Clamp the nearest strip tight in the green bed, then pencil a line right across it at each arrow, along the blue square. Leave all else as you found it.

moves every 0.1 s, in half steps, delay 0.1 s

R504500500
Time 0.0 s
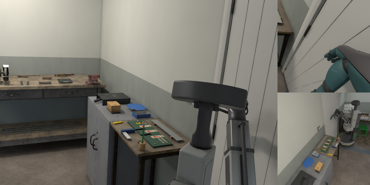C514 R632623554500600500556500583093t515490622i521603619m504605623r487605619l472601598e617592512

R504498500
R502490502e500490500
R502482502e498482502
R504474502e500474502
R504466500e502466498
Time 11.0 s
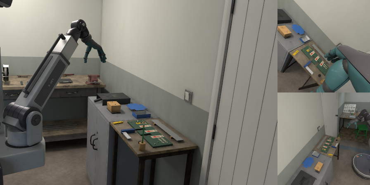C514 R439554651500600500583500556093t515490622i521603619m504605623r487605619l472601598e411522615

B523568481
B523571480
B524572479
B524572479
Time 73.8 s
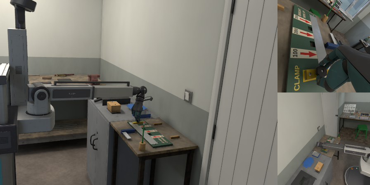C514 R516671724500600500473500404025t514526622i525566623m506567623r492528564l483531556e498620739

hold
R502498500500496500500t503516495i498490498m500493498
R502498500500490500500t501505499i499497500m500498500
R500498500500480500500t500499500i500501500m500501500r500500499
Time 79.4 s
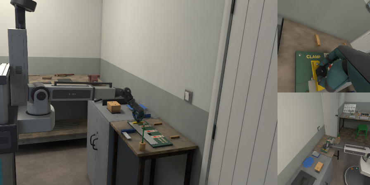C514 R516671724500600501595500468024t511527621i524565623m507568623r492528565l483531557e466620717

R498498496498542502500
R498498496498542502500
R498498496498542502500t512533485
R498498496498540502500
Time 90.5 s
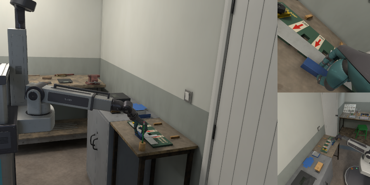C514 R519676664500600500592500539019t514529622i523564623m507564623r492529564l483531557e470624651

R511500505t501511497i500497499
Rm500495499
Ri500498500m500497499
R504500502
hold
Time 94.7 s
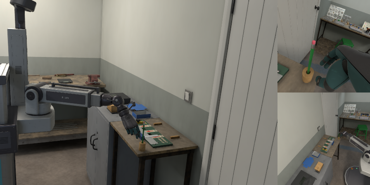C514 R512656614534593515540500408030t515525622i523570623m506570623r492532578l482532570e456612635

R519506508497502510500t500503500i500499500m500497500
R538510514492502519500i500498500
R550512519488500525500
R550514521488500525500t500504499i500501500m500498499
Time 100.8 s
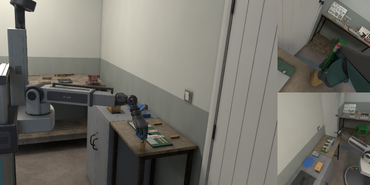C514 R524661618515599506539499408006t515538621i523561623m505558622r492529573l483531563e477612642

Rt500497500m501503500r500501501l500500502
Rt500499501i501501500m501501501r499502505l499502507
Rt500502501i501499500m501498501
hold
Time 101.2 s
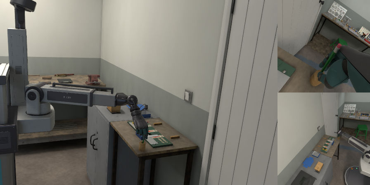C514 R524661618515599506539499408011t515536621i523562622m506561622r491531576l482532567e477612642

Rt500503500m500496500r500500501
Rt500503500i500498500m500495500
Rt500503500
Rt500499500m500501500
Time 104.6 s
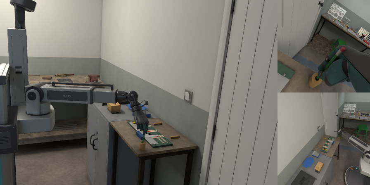C514 R524654618515599506539499408000t516541621i524551620m506556622r492528564l483531556e477607642

R504470502
R506456501
R506452503t498509496i500498499
R509456509
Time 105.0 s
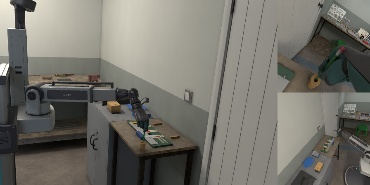C514 R524648619515599506539499408000t515541622i523551620m506556623r492528564l483531556e478602642

R512466517502500502500
R520490536508500499500
R526514556514500499500
R532530575518500498500
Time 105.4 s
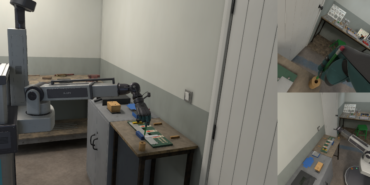C514 R527642623515598508539502408000t515541621i524551620m506556623r492528564l483531556e481596645

R537534587522500498500
R537534587522500498500t498511495m500493497
R534534581522500498500t498512494i499497499
R529530567516500498500t499513494m500492496
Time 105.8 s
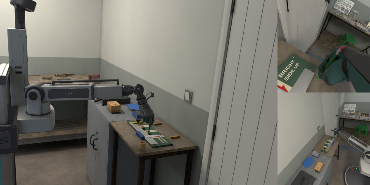C514 R534648640517596522539514409000t515541621i524551620m506556623r492528564l483531556e487600653

R524524554510500499500i499496499
R518520542
R513516533
R508510519
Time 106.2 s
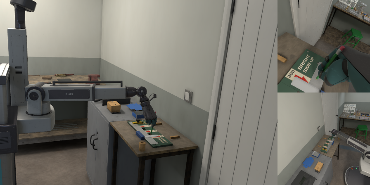C514 R539654653518594529539521410000t516541621i524551620m506556622r492528564l483531556e491604661

Rt498511496i499498499m500493497
Rt498508497i499499500m500494498
hold
Rt498509496
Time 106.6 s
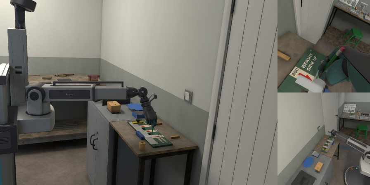C514 R540655655518594530539521410000t515540621i523551620m506556623r492528564l483531556e492605663

R502500500
hold
R502498498
hold
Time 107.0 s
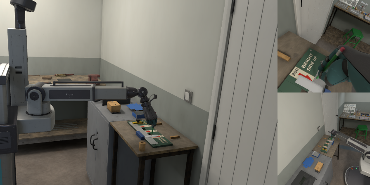C514 R540655655518594530539521410000t515540621i523551620m506556623r492528564l483531556e492605663

hold
hold
R503510506502500502500
R505516512505500506500
R505516510
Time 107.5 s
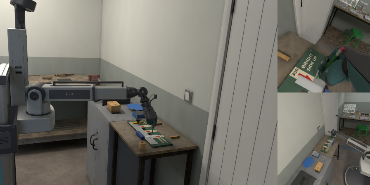C514 R540655655517594530539522410000t515540621i523551620m506556623r492528564l483531556e493605662

R505512506
R500510502
R500508502
hold
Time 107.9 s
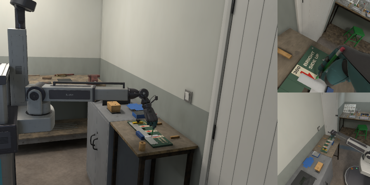C514 R541658657515594532538524411000t515540621i523551620m506556623r492528564l483531556e494607663

hold
R494502501t499512495m499492496
R486502499
R481502496
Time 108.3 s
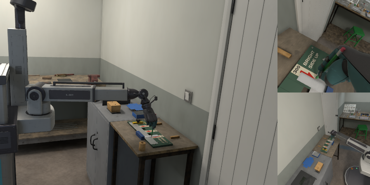C514 R540658657515594532538524411000t515540621i523551620m506556623r492528564l483531556e494607663

R481502492t499513494i499497499m500491495
R479502492
R479502492
R479502492
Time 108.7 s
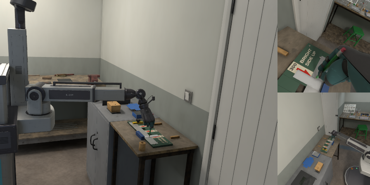C514 R536658655516594532538524411000t516541621i523551620m507556622r492528564l483531556e489607662

R479502490
R479502490
R481502492
R481502492
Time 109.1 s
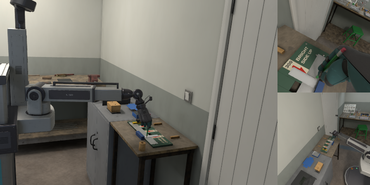C514 R531658653516593532538524411000t516541621i523551620m507556622r492528564l483531556e485607660

R481500490
R487492487
R495482486t498511496i500499500m498492497
R501476486
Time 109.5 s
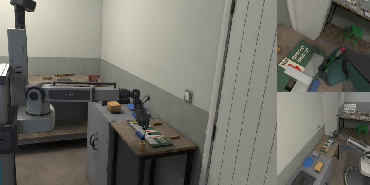C514 R527657651516594532538524411000t516540621i523551620m507556622r492528564l483531556e481607659

R503478488
R503486494t499511495m500492496
hold
hold
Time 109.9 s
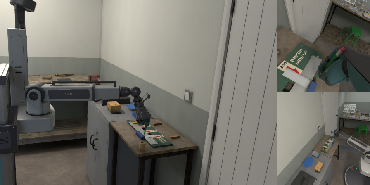C514 R528653649515594532538524411000t515541621i523551620m506556623r492528564l483531556e481603657

hold
R501490492
R500480480t499513495
R498468460498500500500m499491496
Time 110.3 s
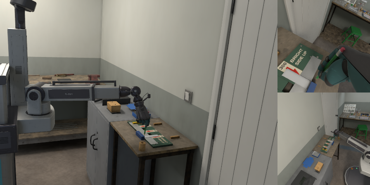C514 R528652648515594532538524411000t515540621i523551620m506556622r492528564l483531556e481602656

R496464444494500501500
R495472428486500501500t499513494i500498499
R494484418480500502500
R496494418476498502500
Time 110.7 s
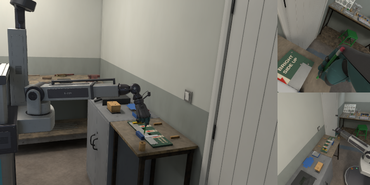C514 R526646635515596525538518409000t515541621i524551620m506556623r492528564l483531556e481597649

R496502424476498502500
R496504444482500502500
R498502464488500501500
R500502482
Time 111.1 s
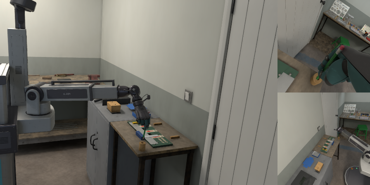C514 R525646620513598512539506408000t515541621i524551620m506556623r492528564l483531556e480598642

hold
hold
hold
hold
R500516500498500496500
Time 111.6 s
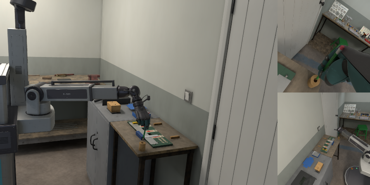C514 R525646619513599510539504408000t515541621i524551620m506556623r492528564l483531556e480599640

R500532498497500492500
R498544498
R496546498
R496540498
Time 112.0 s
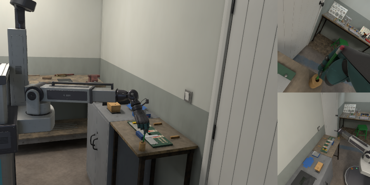C514 R525653618516598509539502408000t515541621i524551620m506556623r492528564l483531556e478604641

R498530498
R500526500m500490495
R500520500
R500512500
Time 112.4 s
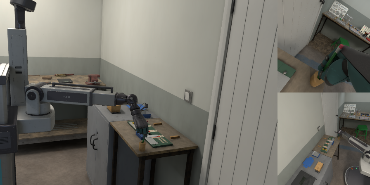C514 R524660618516598509539502408000t515541621i524551620m506556623r492528564l483531556e477610640

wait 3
Rt499507498i500499500m499495498r500500499
Rt500501500i500501500m499500500r500500501
Rt500499500m500501500r499500500
Rr500500499
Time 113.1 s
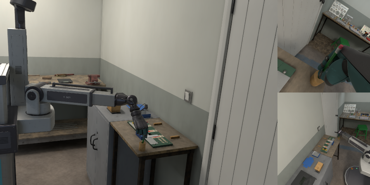C514 R524660618516598509539502408000t515540622i524552620m506557623r492528564l483531556e477612640

Rt500499499i500501500m501501499r500500499
Ri500502501
Rt500495500i500505502m500505500r500500501
Rt499490500i500511502m500509500r500501505l499501504
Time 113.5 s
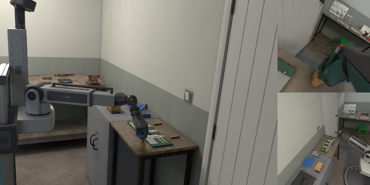C514 R524660618516598509539502408002t516539621i524553620m507559622r492528565l483531557e477612640

Rt500489501i500513502m499510501r500501506l500500506
Rm499506500l500500510
Rm499502500r499502508l500501507
Rt500499500
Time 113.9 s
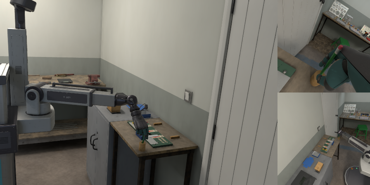C514 R524660618516598509539502408024t515528622i524566623m506568623r492529570l483531563e477612640

R492498497500500496500t500498500i500502500m500501500r499501503l500501502
R473496491503500488500i500503500r500501502l500500502
R456494486506500481500l500500504
R444494485508500477500t500499500m500501500l500500502
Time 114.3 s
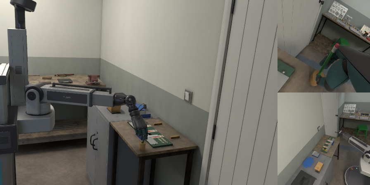C514 R522660617520598510539501408027t515526622i524569623m506569623r491531576l482532567e473612639

R444494504506500479500t500497500i500502500m500503500r500500501l500500502
R449496531505500487500t500495500i500504500m500504500
R462498560501496494500m500504500
R472500577500490498500m500502500
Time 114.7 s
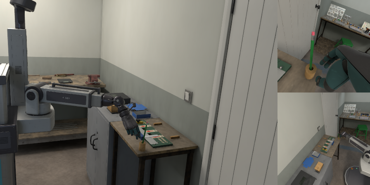C514 R511659618533593514540500408033t515524622i524572623m506572623r491531578l482532570e455613639

R488504578494476503500
R505506570490458505500
R518506560487444507500
R522506554485438508500
